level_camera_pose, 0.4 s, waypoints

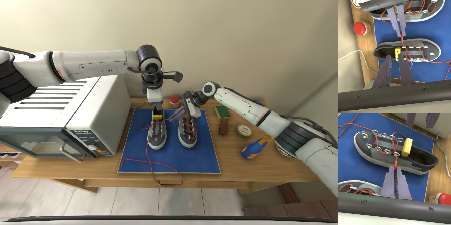R 15 508 399, -62 78 2, -17 -16 97, 5. L -48 399 394, 3 96 27, 11 27 -96, 18. Base. Head 0 49. Camera 609, 0 75 66, 100 0 0
R504627350438578502483484597005 L488600348503596527511527404018 B500500500 E500500

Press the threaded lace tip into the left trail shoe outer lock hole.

R509603351429571504489484598000 L494587352544587522508520402018
